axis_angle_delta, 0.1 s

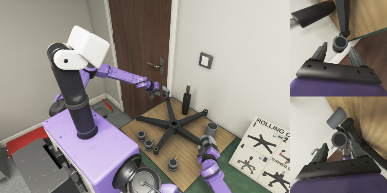R 516 -249 147, 82 49 -30, -49 34 -80, 70. L 715 190 156, 71 -28 -64, -23 77 -60, 70. Base. Camera -94 -414 904, 57 55 -62, 68 -74 -3

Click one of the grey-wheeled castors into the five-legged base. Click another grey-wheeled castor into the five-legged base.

right position: -2.7 -1.6 2.1; rotation: -0.73 -0.05 0.68 9.7
left position: -5.1 -1.0 1.9; rotation: -0.65 0.17 0.74 9.9
base: 0.0 0.0 0.0
